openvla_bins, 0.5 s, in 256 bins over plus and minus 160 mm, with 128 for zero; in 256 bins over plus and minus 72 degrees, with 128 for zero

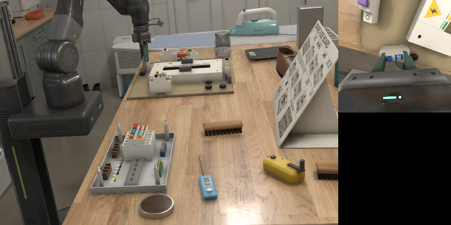R -109 -249 2017, 10 92 38, 31 33 -89, 44. Base. Camera 1460, -10 -92 -38

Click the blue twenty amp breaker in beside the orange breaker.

124 84 109 128 128 128 79 128 128 128
